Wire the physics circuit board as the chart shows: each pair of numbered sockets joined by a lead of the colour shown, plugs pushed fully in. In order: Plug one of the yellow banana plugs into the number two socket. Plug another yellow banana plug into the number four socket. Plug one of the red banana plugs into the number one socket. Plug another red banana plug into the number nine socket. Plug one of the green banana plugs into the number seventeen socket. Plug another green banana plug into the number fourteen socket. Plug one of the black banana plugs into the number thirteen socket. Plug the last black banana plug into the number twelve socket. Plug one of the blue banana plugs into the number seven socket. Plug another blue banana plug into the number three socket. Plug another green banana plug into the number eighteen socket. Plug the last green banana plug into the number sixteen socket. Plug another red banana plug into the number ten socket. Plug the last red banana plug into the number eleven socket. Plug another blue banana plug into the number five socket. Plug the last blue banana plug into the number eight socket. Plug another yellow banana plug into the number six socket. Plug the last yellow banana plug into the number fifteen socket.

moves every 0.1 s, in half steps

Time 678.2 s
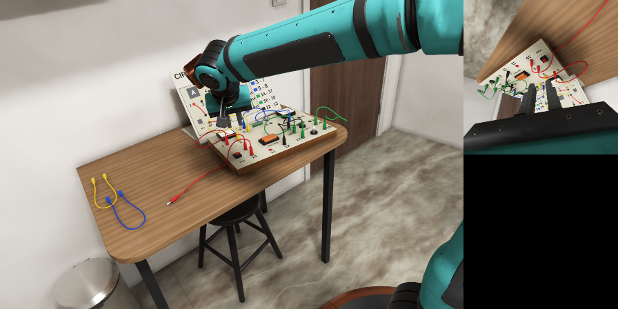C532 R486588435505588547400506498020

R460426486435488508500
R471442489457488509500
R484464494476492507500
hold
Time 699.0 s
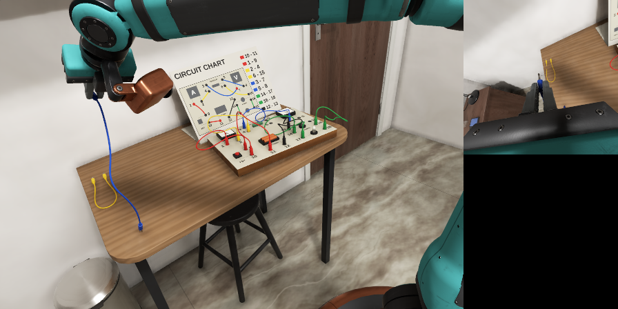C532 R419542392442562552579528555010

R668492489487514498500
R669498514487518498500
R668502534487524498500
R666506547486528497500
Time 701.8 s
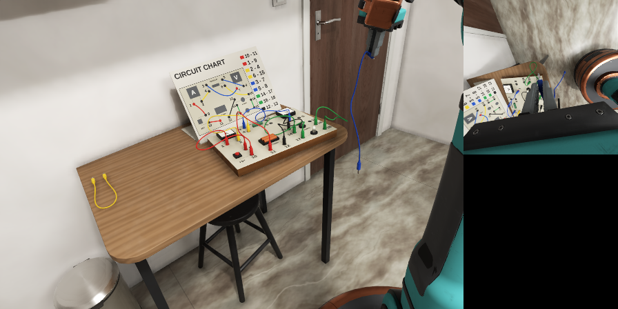C532 R597566472494598517548517414010

R568542634485508515500
R533542644486500515500
R493538651489492515500
R461534649492488514500
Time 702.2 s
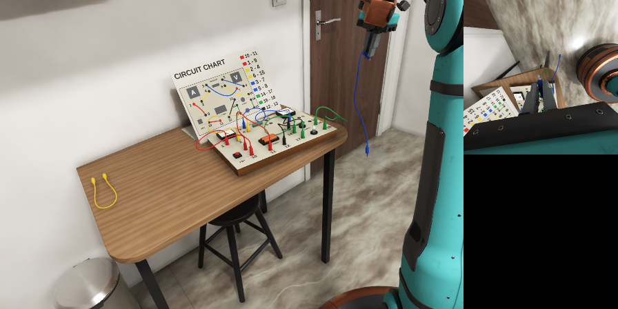C532 R602572493487599509546514412010

R437532647494484513500
R424530644497484514500
R417530642497482513500
R414528640499482513500
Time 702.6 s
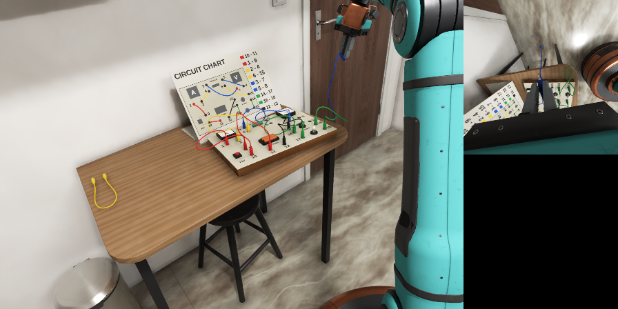C532 R590579521478598503554515417010

R405530629498482513500
R396534616498482513500
R383536586495482513500
R372538552492480512500
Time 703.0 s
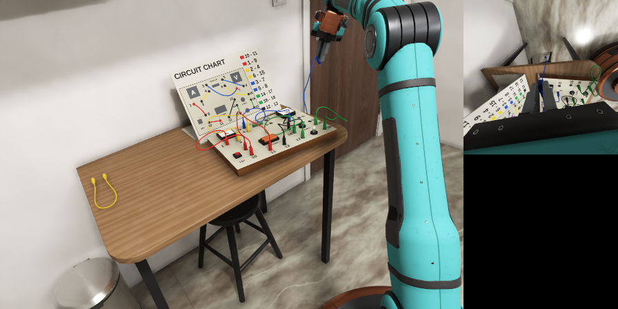C532 R572585540471596498562517423010

R363540506489480512500
R359540465484478510500
R359538430479478510500
R360538412477478510500
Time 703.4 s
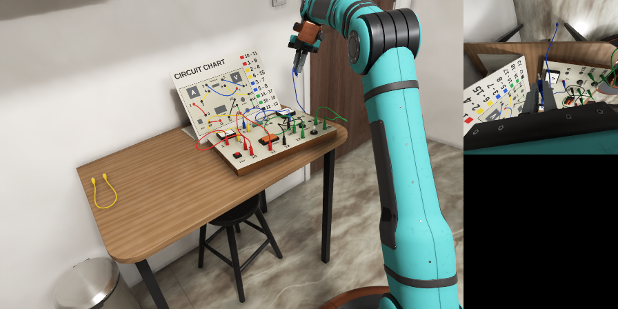C532 R548592535467593485570513430010

R363540401474478510500
R366540397475480509500
R372546400474480507500
R380552405474480505500
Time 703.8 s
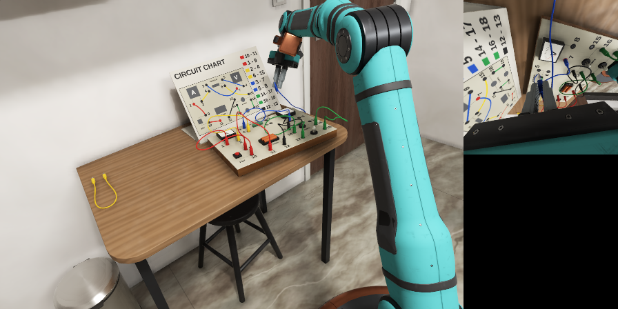C532 R526600518466588468577507437010

R402566421474482505500
R427578440474486503500
R457578463480492502500
R479570481
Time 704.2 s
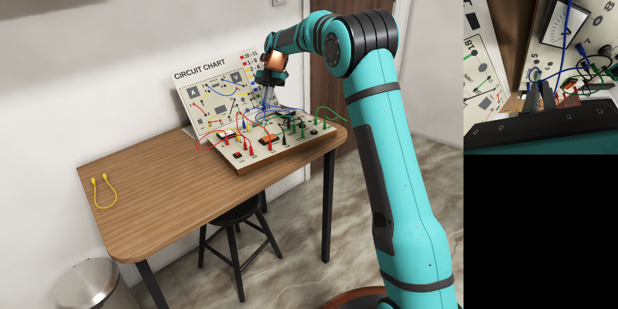C532 R514613509467583454582500443010

R496548492
R501526496
hold
hold
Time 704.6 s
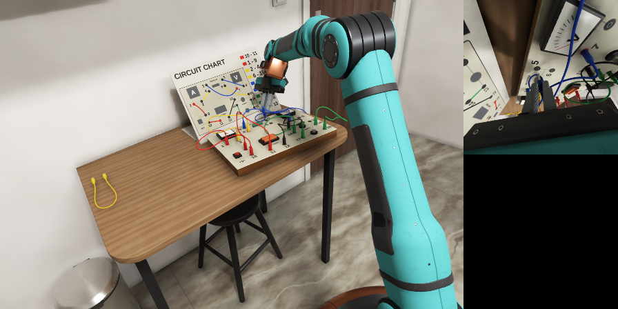C532 R514618509467582453582500443010

hold
hold
hold
hold
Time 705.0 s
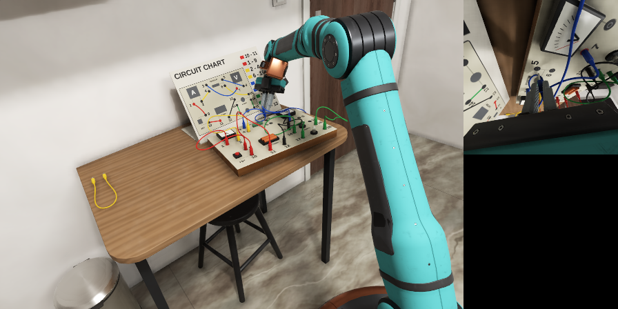C532 R514618509467582453582500443010

R500502500
R502506501
R500510503
R502510501
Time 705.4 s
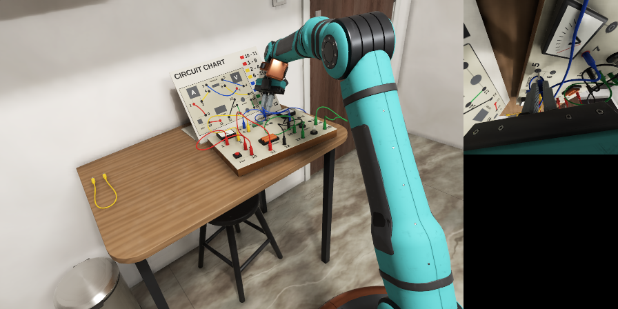C532 R514619509467582453582500443010

R502510501
R502510501
hold
hold
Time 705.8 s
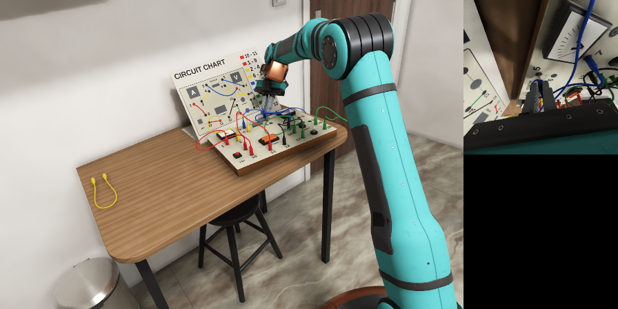C532 R514621510467582453582500443010

R501500498
R501500498500500500500
hold
hold
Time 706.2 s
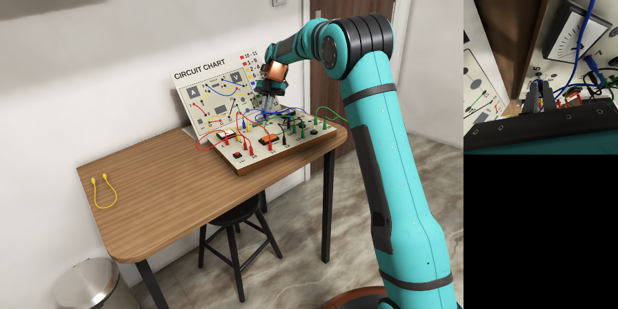C532 R514621510467582453582500443010

R504500501
R505498504
R507500508
R508502509
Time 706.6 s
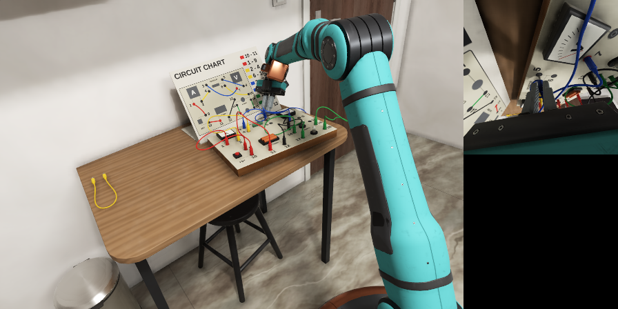C532 R514621510467582453582500443010

R508508506502500497500
R505516504505500497500
R503522500507500495500
R501524498
